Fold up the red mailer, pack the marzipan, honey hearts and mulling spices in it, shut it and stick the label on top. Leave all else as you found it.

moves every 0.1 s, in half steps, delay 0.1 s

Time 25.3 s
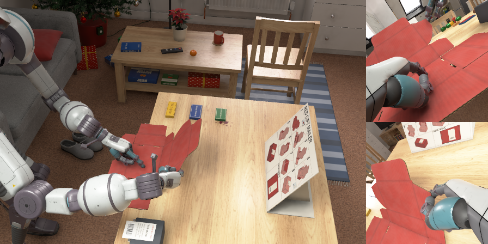C540 R483811538463551578590542515000t544596617i540637649m507550580e371807496 L446852586534593489410536524000t544404617i540362648m507450580e340840692

R392460498494470492500 Li498518506
R387482501495472493500
R386500506496478496500 Li498519506
R386518509499486499500
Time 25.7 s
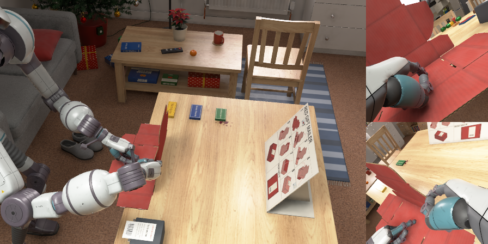C540 R461804538453557568588537530000t544596617i540638649m507550580e361809489 L446852586534593489410536524000t544404617i540362649m507450580e341840692

R389534511i500497501 Li498520506
R394552511
R404568512 Li498521506
R430560508i500497501e421532503
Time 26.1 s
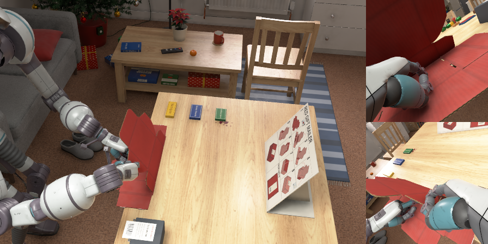C540 R438811540451558565587537532000t544596617i541637650m507550580e342817485 L446852586535593489410536524000t544404617i540362649m507450580e340840692

R465534506
R511494500 Li498522506
R555460494
R586442490 Li498522506
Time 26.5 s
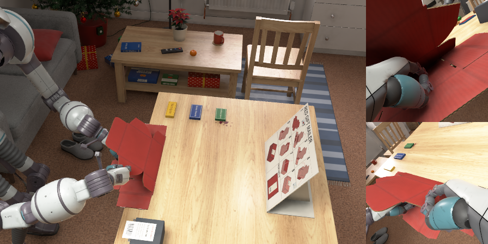C540 R433815541451557566587537533000t544596617i541635650m507550580e332821485 L446852586535593489410536524000t544404617i540362649m507450580e341839692

R603444486 Li498522506
R607460487i499500500 Li498523506
R611472489500506503500
R614492491502514504500i499501499
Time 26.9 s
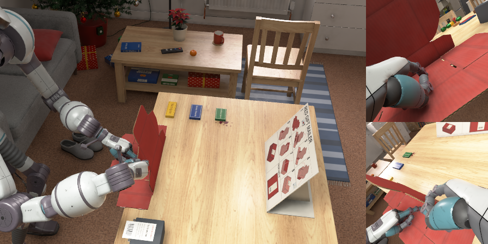C540 R453805538450557565586537534000t544596617i540634650m507550580e352813486 L446852586535593489410536524000t544404617i541363649m507450580e340839692

R613512493503522506500
R595542495503522503500i500501499
R568576495499518499500i500501500 Li497523507
R532604497496516496500 Li497524507
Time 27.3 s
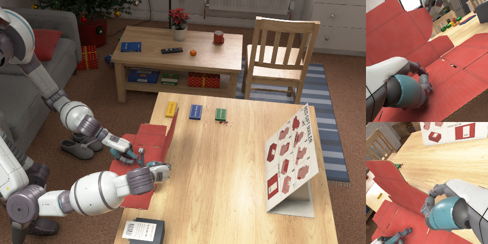C540 R474809537456553572588540524000t544596617i540635649m507550580e366807491 L446852586535593489410536524000t544404617i541363649m507450580e340839692

R501614499495516493500
R470614503495520493500 Li497524506
R448608506496524496500
R449582508499522499500
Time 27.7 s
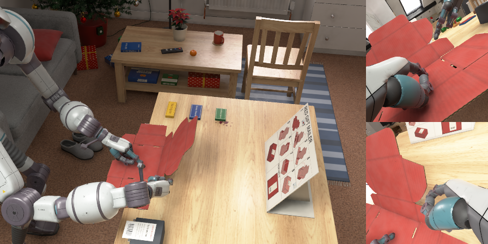C540 R473830538467557575592537512000t544596617i540636650m507550580e359815494 L446852586535593489410537524000t544404617i540364650m507450580e340839692

R472542504
hold
hold
hold
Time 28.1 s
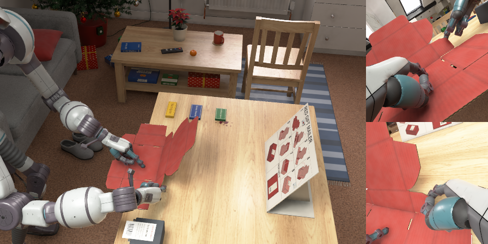C540 R468837539473557577593537505000t544596617i540636650m507550580e347822494 L446852586535593489410536524000t544404617i540364650m507450580e341839691

hold
hold
R500502500
R499502501 Li498523505
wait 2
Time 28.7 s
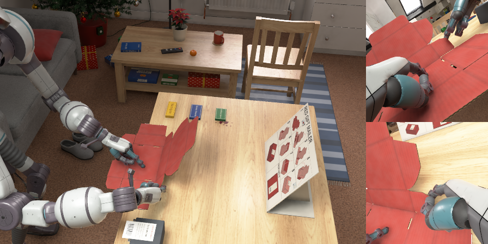C540 R468838539473557577593537505000t544596617i540636650m507550580e346822494 L446852586535593489410537524000t544404617i540364650m507450580e341839692

hold
R487498493
R470492491
R453484498e457514490
R448478512499500499500
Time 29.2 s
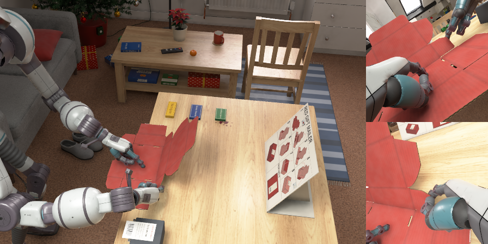C540 R465837538473557577593537505000t544596617i540636650m507550580e344822493 L447852586535593489410536524000t544404617i541364649m507450580e341839692

R450480530497498494500
R458480545495496493500 Li497524506
R475490559495496490500i501499501
R491502565495496490500
